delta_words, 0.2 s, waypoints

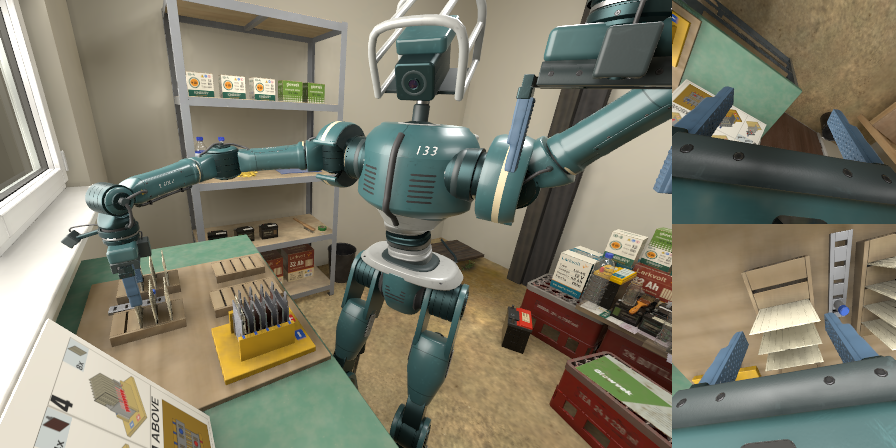R -427 395 570, 3 100 2, -51 0 86, 90. L 245 44 295, 0 100 0, 80 0 -59, 110. Base. Camera 1350, 2 36 93, 100 -5 0

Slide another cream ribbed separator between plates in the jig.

R right 0 close 40 L right 0 B500500500
